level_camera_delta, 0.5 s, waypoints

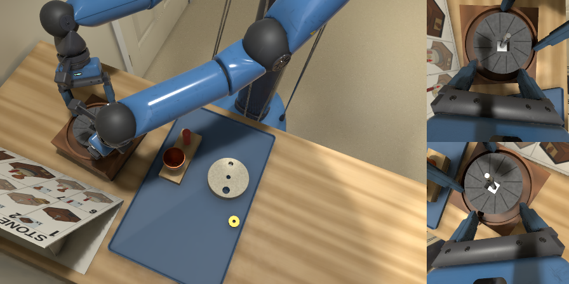R -273 704 407, 11 90 -42, -98 2 -22, 87. L -218 703 314, -32 91 27, 64 0 77, 87. Base. Camera 805, 5 91 41, 100 -5 0

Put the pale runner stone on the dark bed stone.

R537455503497496499497 L539468486501498501500 B500500500
